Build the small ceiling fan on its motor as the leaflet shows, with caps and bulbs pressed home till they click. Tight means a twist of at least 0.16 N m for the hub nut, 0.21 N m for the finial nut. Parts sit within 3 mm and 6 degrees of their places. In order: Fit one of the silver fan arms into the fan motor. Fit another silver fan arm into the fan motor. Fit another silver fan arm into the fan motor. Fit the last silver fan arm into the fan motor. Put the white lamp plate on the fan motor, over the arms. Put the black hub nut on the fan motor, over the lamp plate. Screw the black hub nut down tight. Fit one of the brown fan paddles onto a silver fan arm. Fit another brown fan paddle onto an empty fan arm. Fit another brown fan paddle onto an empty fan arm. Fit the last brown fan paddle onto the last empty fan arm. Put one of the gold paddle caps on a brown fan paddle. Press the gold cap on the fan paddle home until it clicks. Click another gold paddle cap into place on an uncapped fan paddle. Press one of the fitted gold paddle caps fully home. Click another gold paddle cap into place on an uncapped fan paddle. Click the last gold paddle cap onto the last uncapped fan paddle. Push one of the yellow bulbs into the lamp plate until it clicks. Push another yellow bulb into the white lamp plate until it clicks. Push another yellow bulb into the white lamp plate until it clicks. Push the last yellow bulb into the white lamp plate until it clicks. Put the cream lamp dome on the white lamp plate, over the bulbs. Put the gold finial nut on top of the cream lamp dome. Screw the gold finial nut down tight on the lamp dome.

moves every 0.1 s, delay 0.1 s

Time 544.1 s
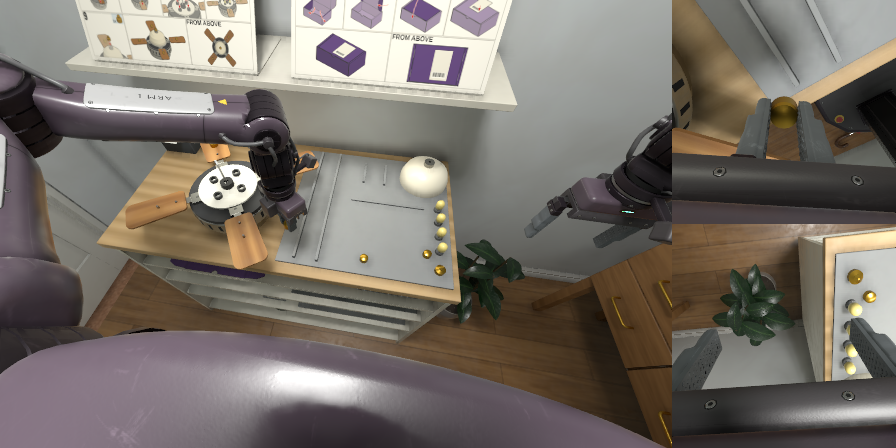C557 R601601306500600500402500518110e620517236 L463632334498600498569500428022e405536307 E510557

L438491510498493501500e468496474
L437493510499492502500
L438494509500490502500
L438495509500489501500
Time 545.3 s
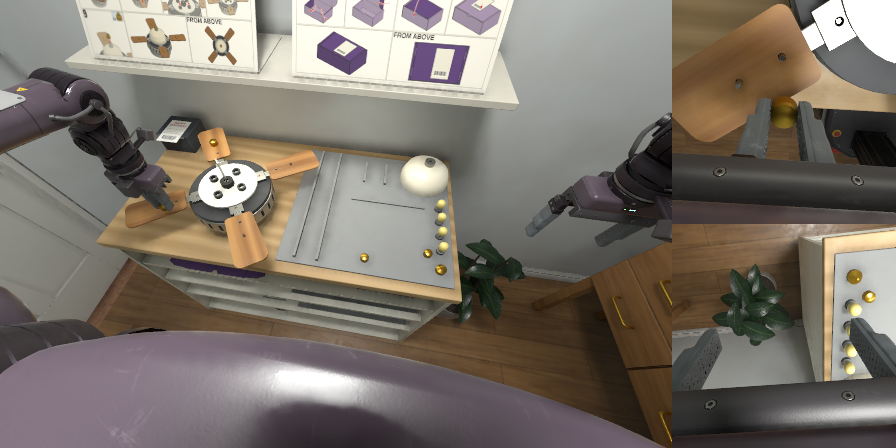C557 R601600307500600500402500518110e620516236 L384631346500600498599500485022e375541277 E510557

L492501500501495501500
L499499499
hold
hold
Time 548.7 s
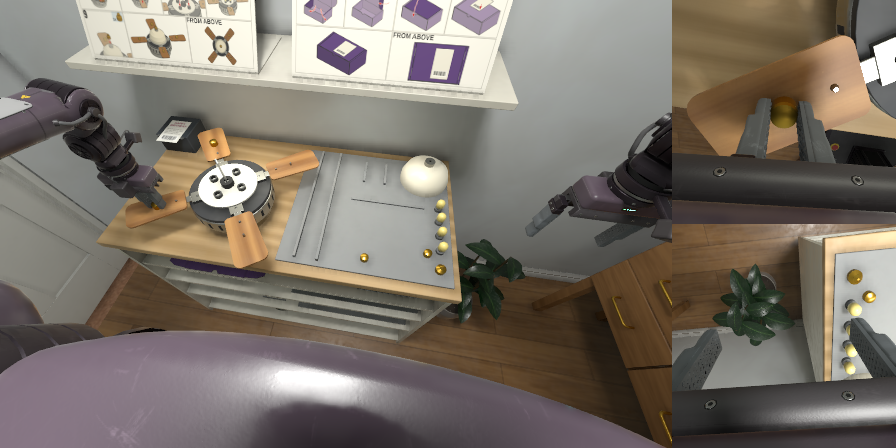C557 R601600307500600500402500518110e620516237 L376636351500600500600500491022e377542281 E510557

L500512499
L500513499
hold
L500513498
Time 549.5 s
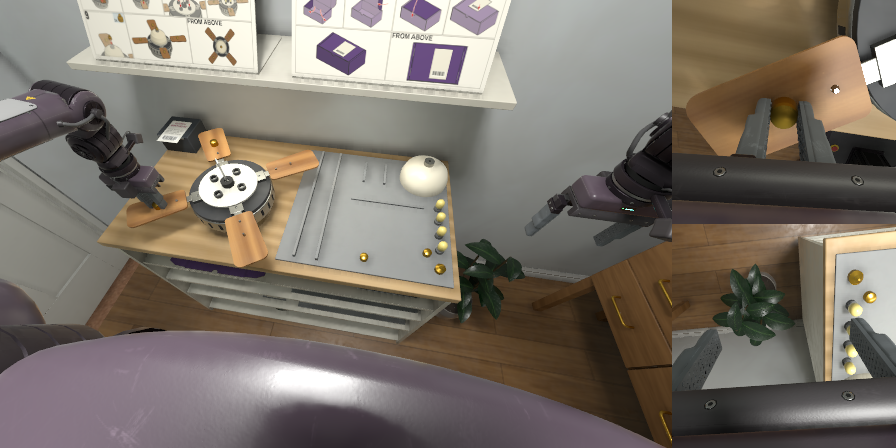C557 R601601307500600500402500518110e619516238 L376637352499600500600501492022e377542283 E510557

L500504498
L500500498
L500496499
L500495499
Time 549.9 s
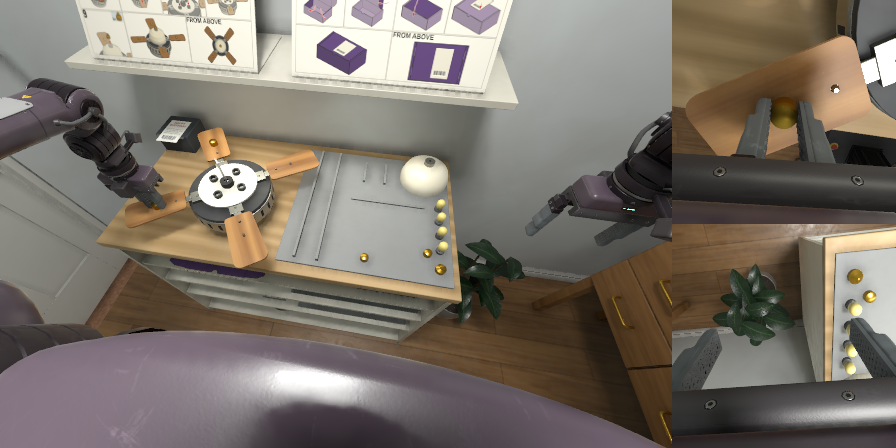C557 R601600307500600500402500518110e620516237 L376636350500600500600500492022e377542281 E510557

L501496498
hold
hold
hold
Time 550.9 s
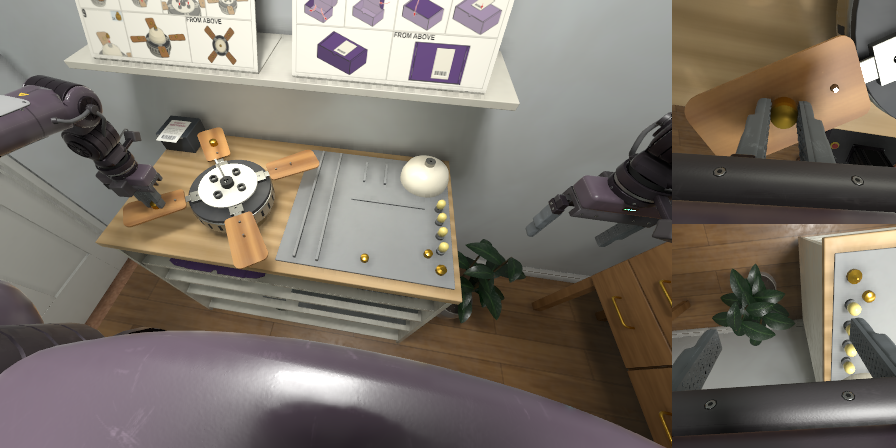C557 R601600306500600500402500518110e621516236 L376635350499600499600501492022e377542280 E510557

hold
hold
hold
L501498499
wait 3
L501499499
hold
hold
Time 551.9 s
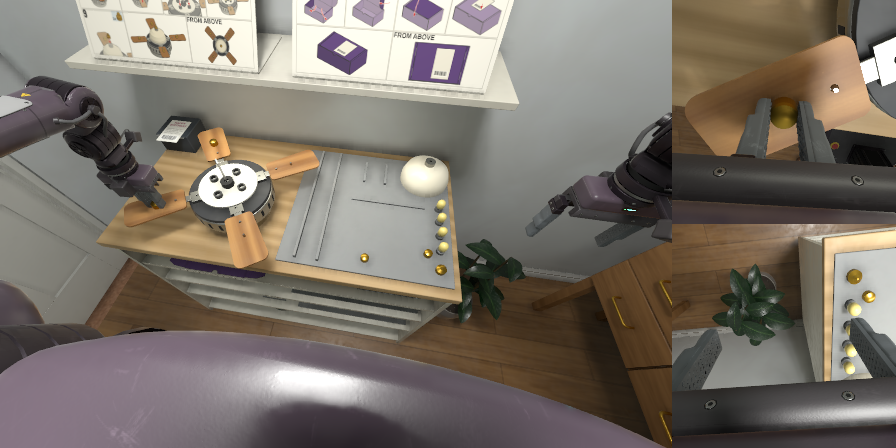C557 R601600307500600500402500518110e620516236 L376636351500600499600500492022e377542281 E510557

hold
L501498498500500500520
hold
hold
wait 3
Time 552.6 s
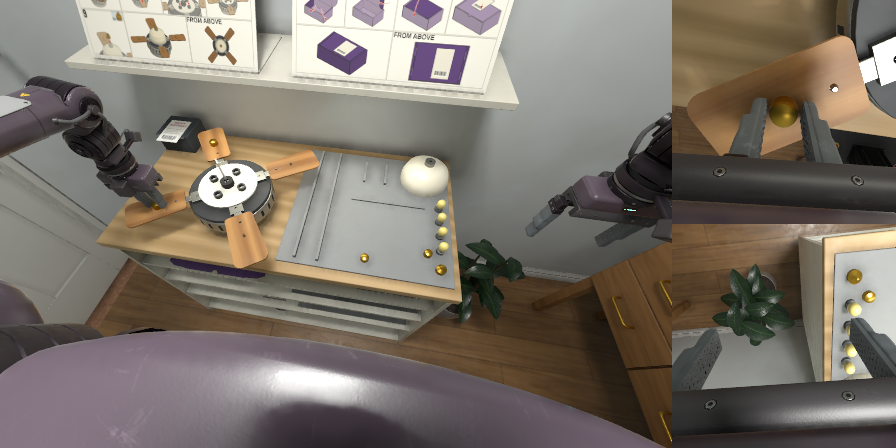C557 R601600307500600500402500518110e620516236 L376636350499600500600500492029e377542281 E510557

hold
L500493499
L500485499
L501483502502500499500
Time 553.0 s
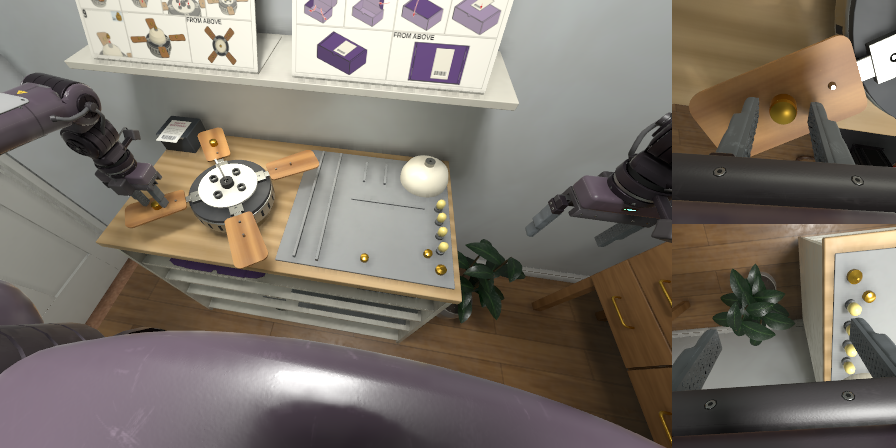C557 R601600307500600500402500518110e620516236 L376634351500600499600500492042e377542280 E510557

L502486506503501499500
L503490511504502500500
L504493517506502500500
L505494522508502499500
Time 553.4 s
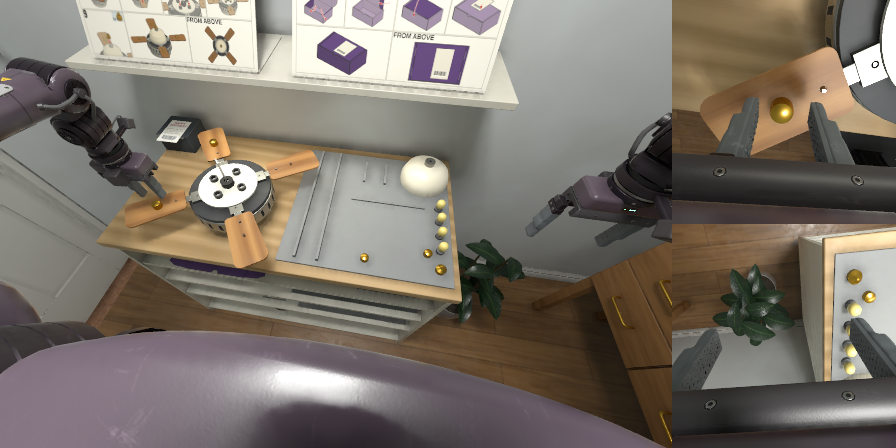C557 R601600307500600500402500518110e620516237 L377628355500600505599500490042e377541280 E510557

L506493526510503499500
L511493539517504498500
L516494552524504496500
L522497560530503495500
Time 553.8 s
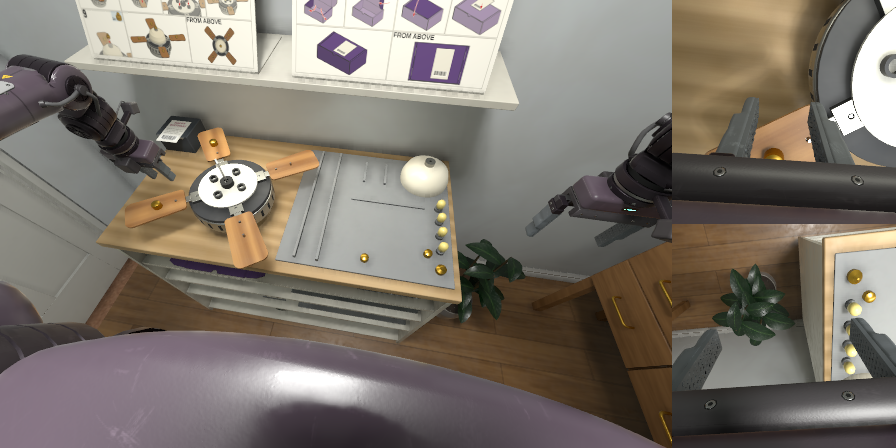C557 R601600307500600500402500518110e620516236 L381626370504597525599500485042e377541280 E510557

L528500564534503494500
L529500560534503494500e502511505
L528498552531502494500e507511512
L521497537523502495500
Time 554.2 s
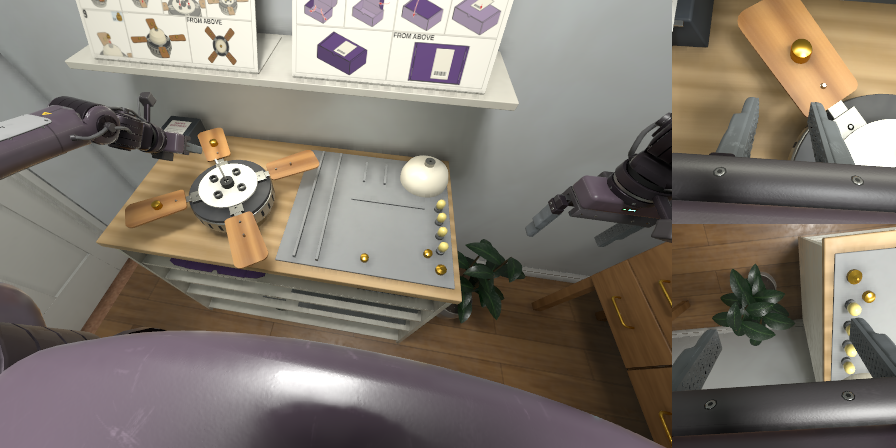C557 R601600307500600500402500518110e620516236 L392626398513574567598500480042e377546280 E510557

L513498521515502497500
L507498509508501498500
L503499502503500499500
hold
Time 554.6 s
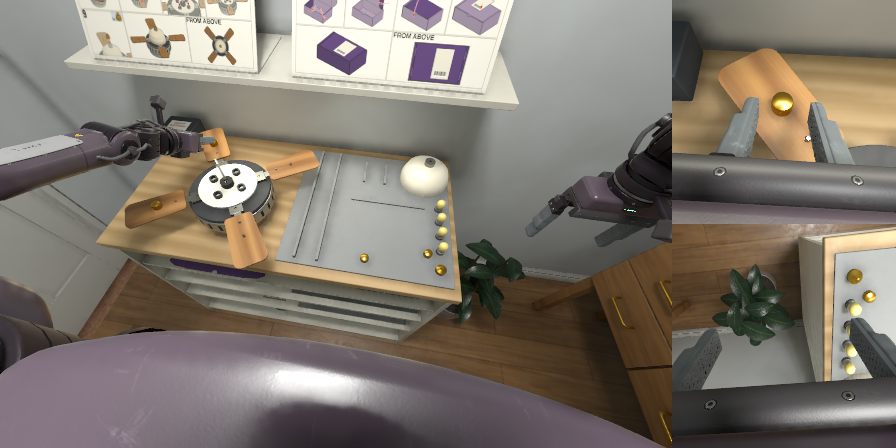C557 R601600306500600500402500518110e620516236 L397626406517559579598500479042e379549284 E510557

hold
L502500505
L503503512
L504509515
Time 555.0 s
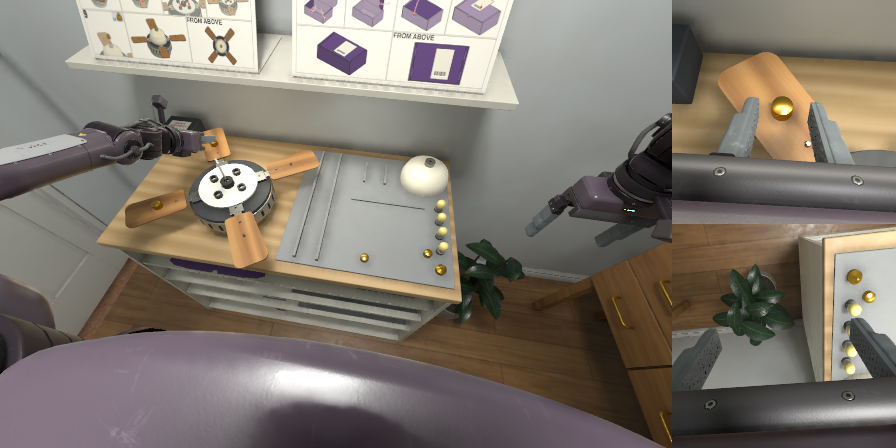C557 R601600307500600500402500518110e620516236 L397626409517559579598500479042e380550285 E510557

L504515514
L503516508
L501513501
L499507498
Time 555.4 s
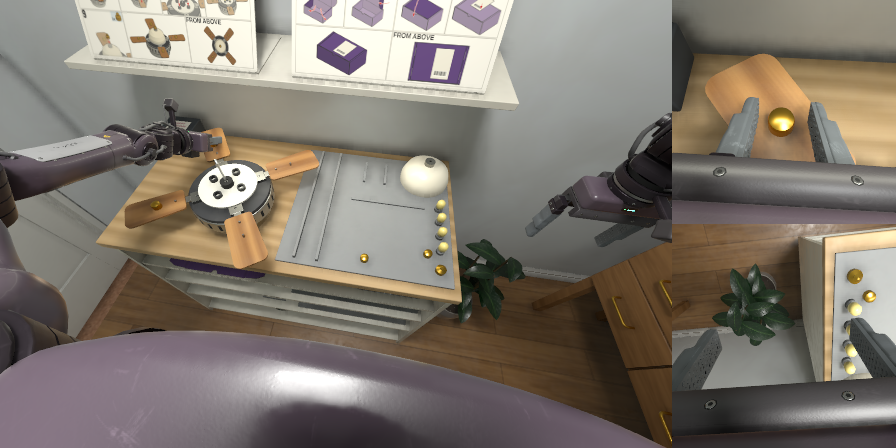C557 R601600306500600500402500518110e620516236 L398632414517559579598500479042e385554291 E510557

hold
hold
hold
L501498499500500500460
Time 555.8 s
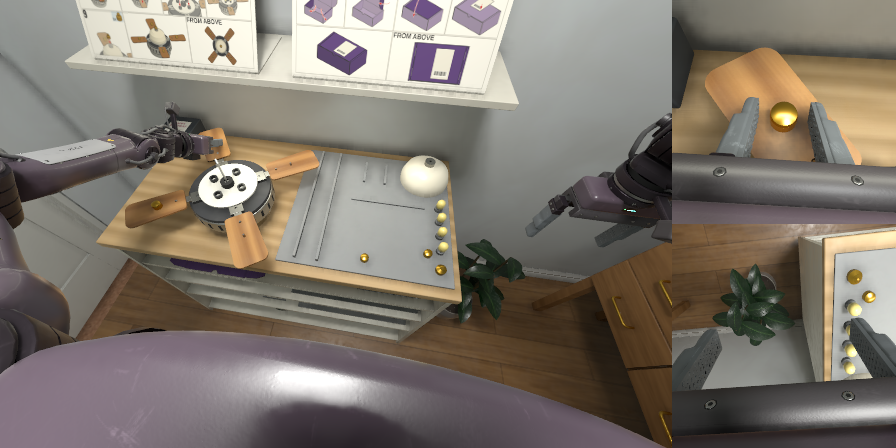C557 R601600306500600500402500518110e620516236 L398634414517559579598500479042e386555292 E510557

L501498499500500500460
L500499499501500500460
hold
L500499498500500500473
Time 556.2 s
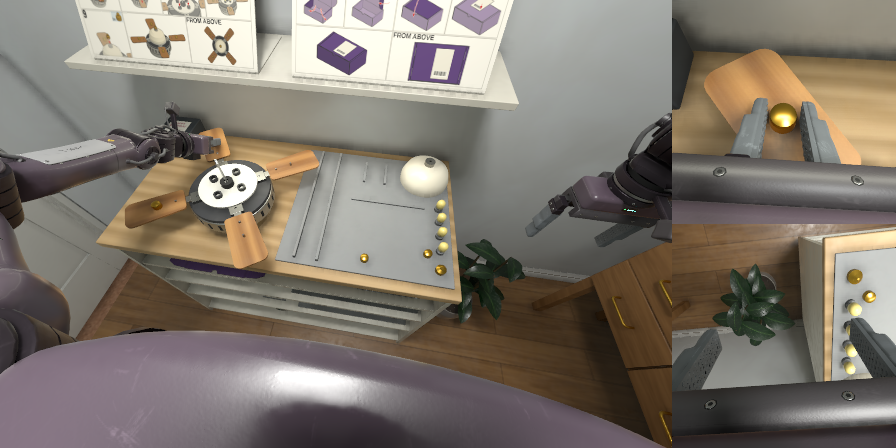C557 R601600306500600500402500518110e620516236 L398634414517558579598500479023e386555292 E510557

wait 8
L500498498
hold
hold
L502498499
hold
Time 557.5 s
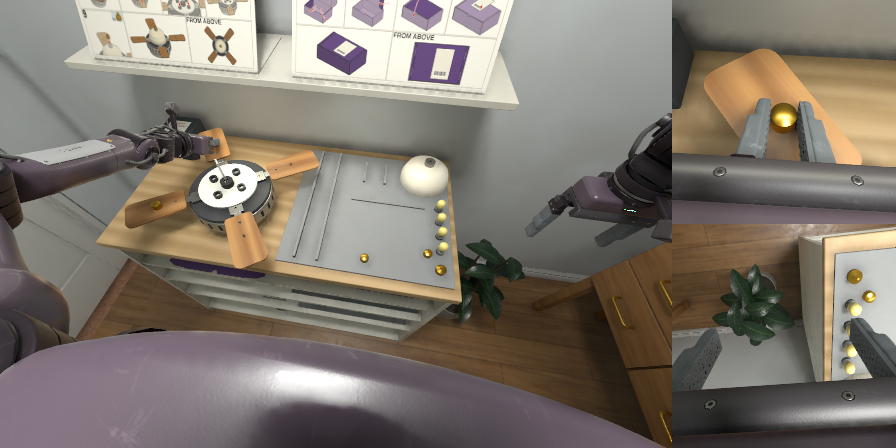C557 R601600306500600500402500518110e620516236 L398634414517559579598500479022e386555292 E510557

L503498500
L503498500
hold
hold
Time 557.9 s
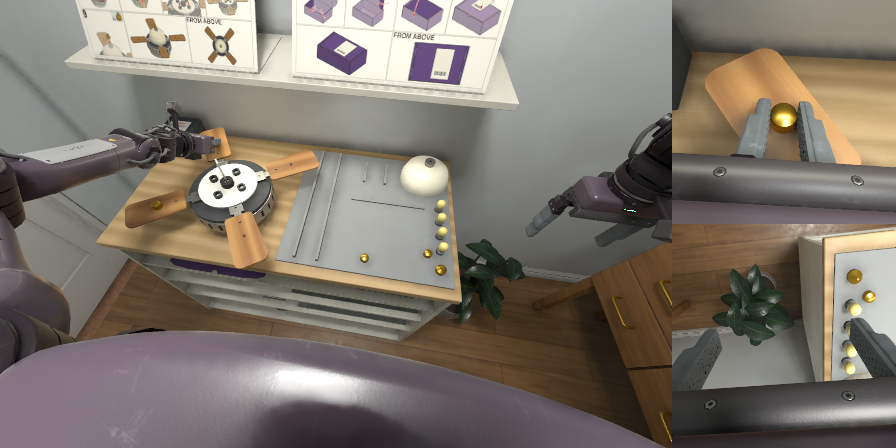C557 R601600306500600500402500518110e620516236 L399634414517559579598500479022e386555292 E510557

hold
hold
L500498498
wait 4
L500497498
L500495498
hold
L501496499
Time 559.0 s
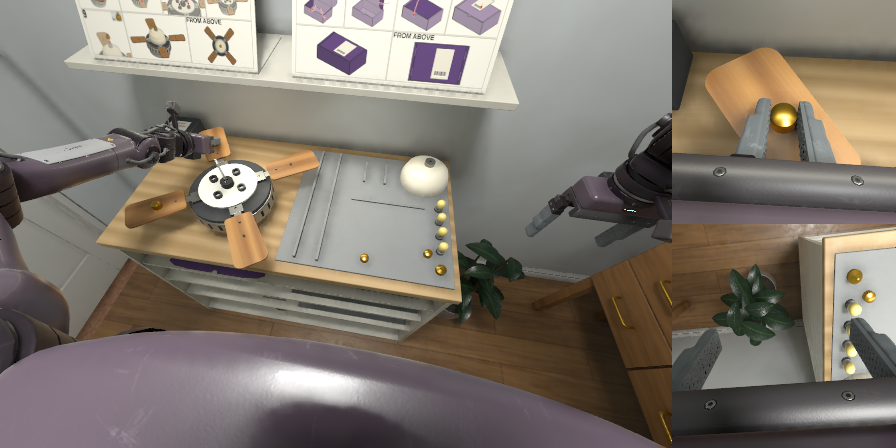C557 R601600306500600500402500518110e620516236 L399634414517559579598500479022e386554292 E510557

hold
hold
L501498498500500500500
hold
hold
hold
L501498498500500500520
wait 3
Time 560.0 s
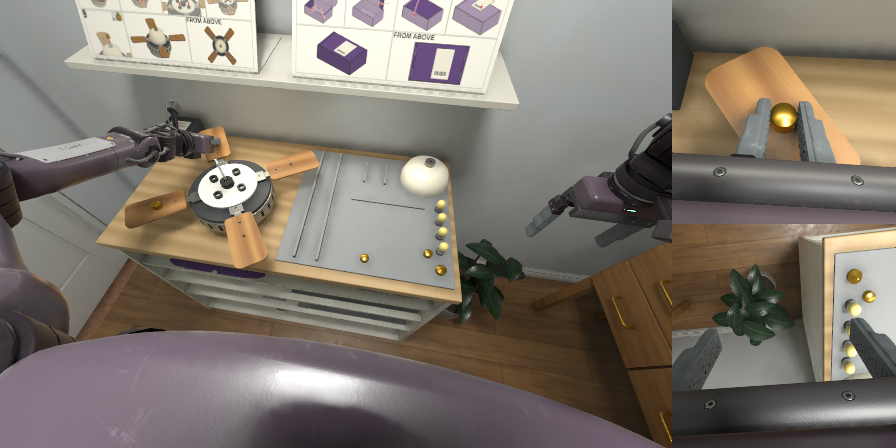C557 R601600306500600500402500518110e620516236 L399634414517559579598501479022e386554292 E510557

hold
hold
hold
L500495499
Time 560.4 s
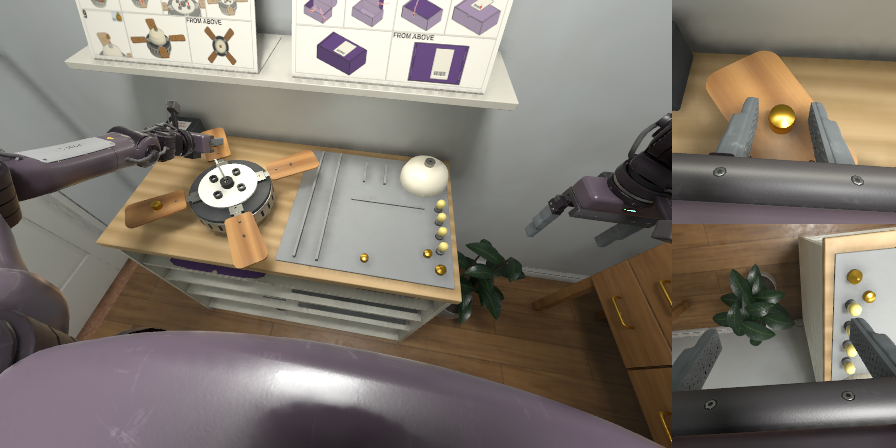C557 R601600306500600500402500518110e620516236 L399633414517559579598501479042e386554292 E510557

L500487499500500499500
L500482498
L501481498
L504481496
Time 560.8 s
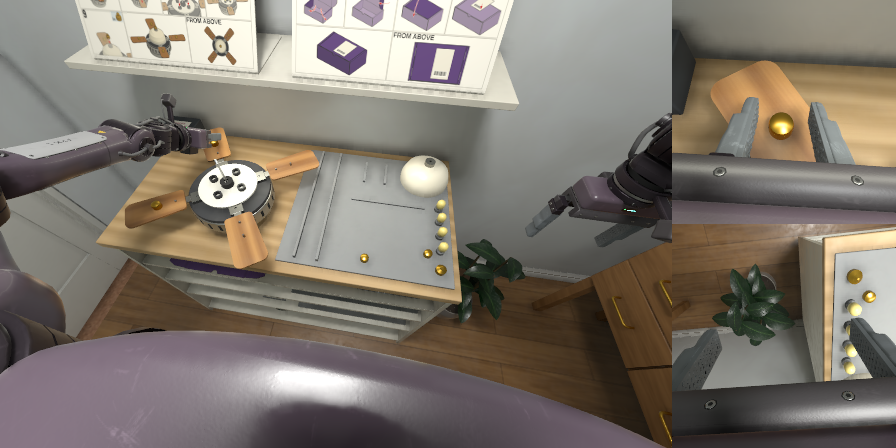C557 R601600306500600500402500518110e620516236 L399628414517559579598500479042e385552291 E510557

L509481494500501500500
L517480488500502500500
L526477482500503500500
L537475475500505501500
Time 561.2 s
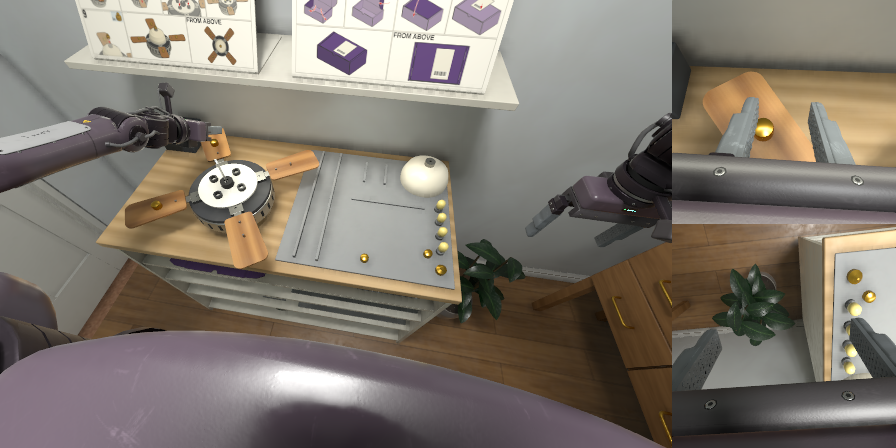C557 R601600306500600500402500518110e620516236 L404620410519559579597500477042e381549287 E510557

L547475469500506501500
L553478465500507500500
L554482464499507500500
L555488464499508500500e499495497
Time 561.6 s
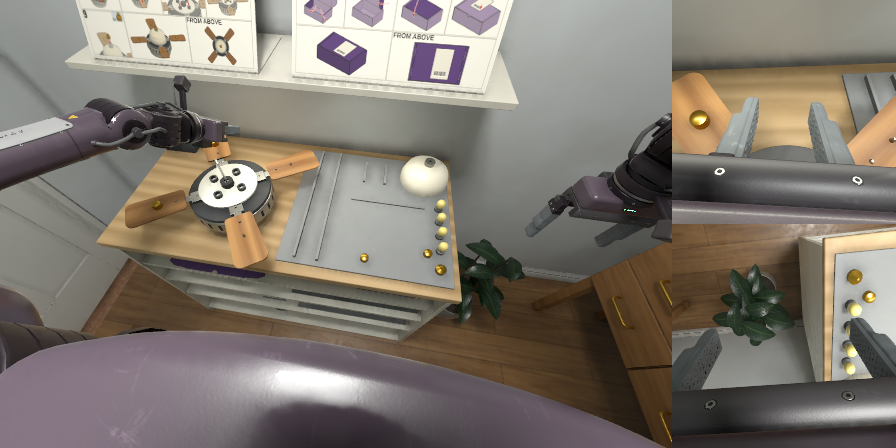C557 R601600306500600500402500518110e620516236 L425610397526559576595501468042e376546279 E510557

L557492465499509500500
L558498465498509500500
L559503465497510501500
L559507466497511501500
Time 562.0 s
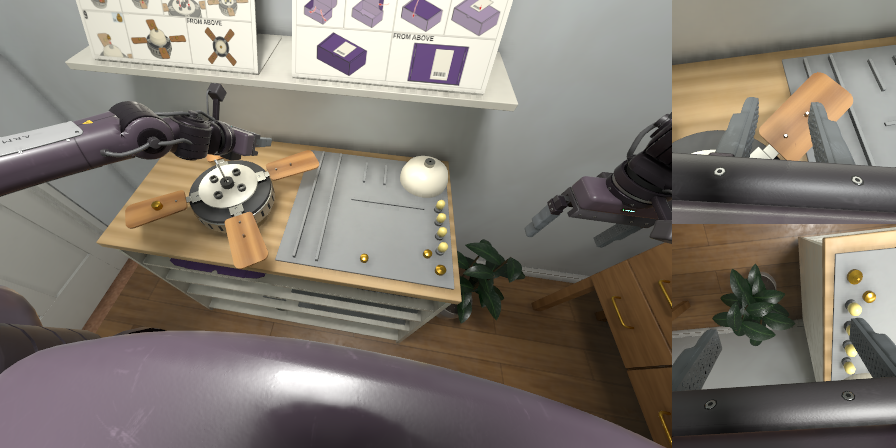C557 R601601307500600500402500518110e620516237 L451608382535561571590500456042e375545278 E510557

L558512467497512501500e515498522
L557516468497512502500e519498528
L557518469498512502500e523499530
L556521469497513502500
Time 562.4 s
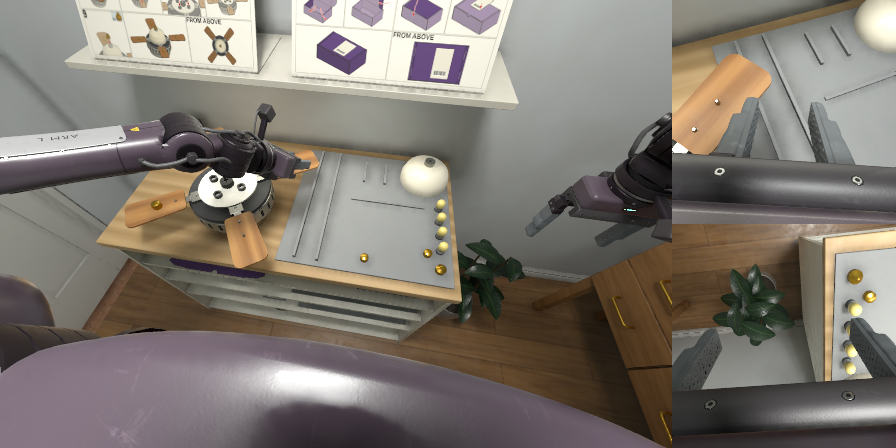C557 R601600307500600500402500518110e620516236 L476613368545565561580501441042e381544287 E510557

L555524469497513502500
L554525470497512502500
L554526471497512503500
L553527471498512503500
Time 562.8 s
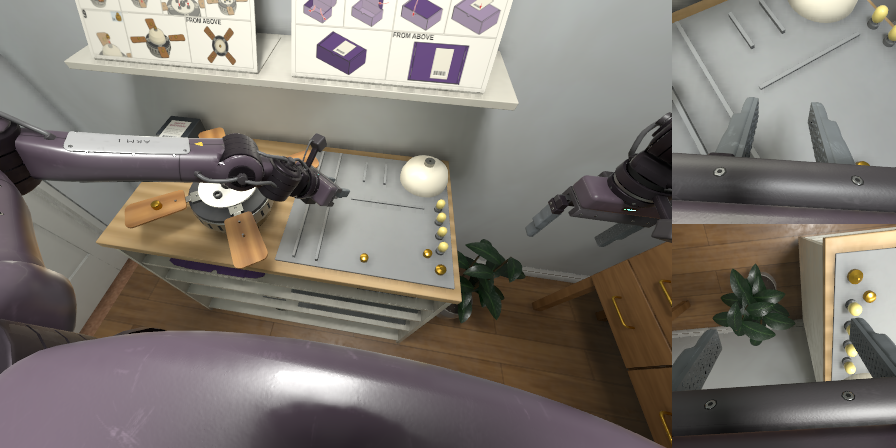C557 R601600307500600500402500518110e620516236 L501625355553570549568500426042e394546301 E510557

L553526471498512503500e546511526
L553525471497511504500e552510524
L553525471497510504500e555514519
L553525471498509504500e555516514
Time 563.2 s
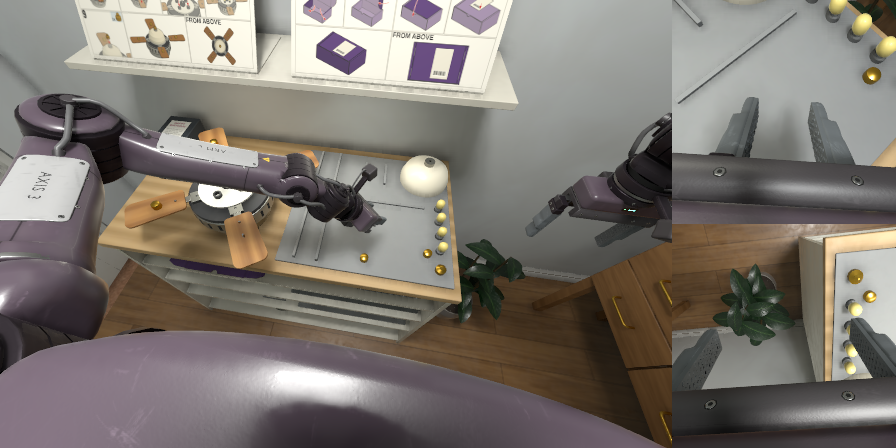C557 R601600306500600500402500518110e620516236 L525637343556575536554500416042e414551312 E510557

L553524471498508504500e557517509
L549521473498506504500e556518503
L545518475498504503500e551514499
L533513481498502502500e541512496
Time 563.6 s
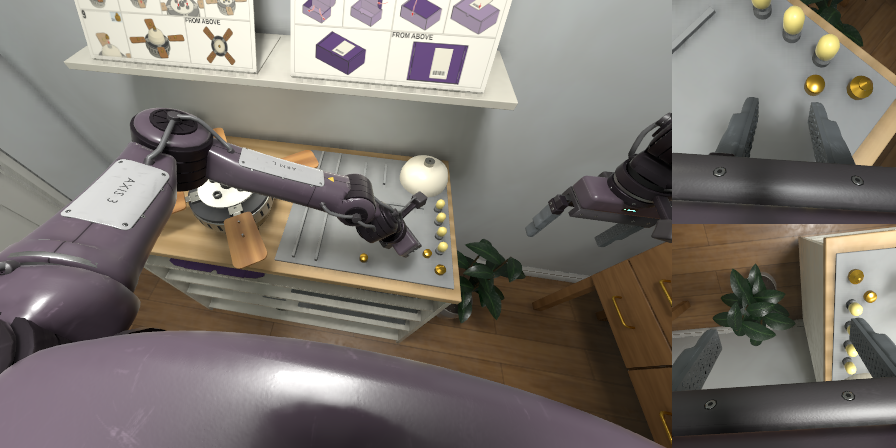C557 R601600306500600500402500518110e619516236 L548648331555579527544500410042e438559317 E510557

L519508488499501502500
L508503494
hold
hold
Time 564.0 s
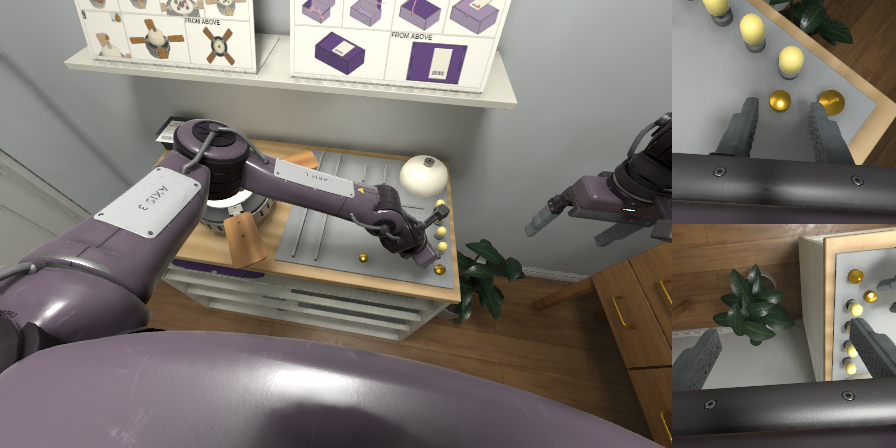C557 R600600306500600500402500518110e619516236 L556651326553581525543500410042e450562315 E510557

hold
hold
hold
L499499500
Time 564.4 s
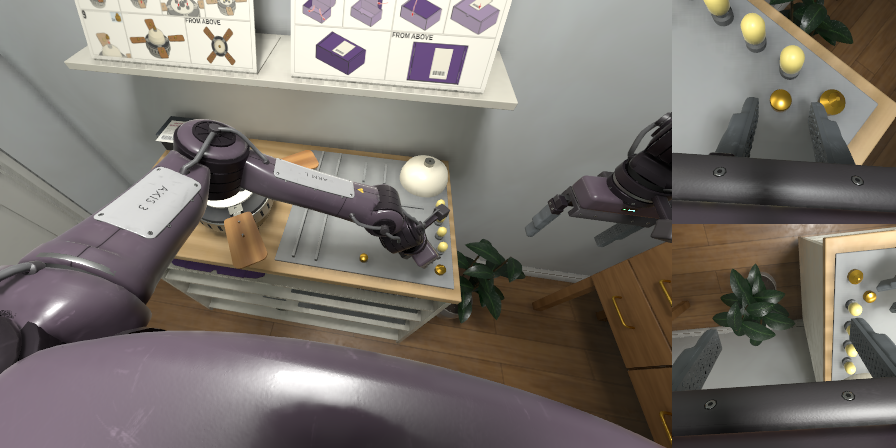C557 R601600306500600500402500518110e619516236 L557651326553581525543500410042e451562315 E510557

L498499501
hold
hold
hold
L504502502
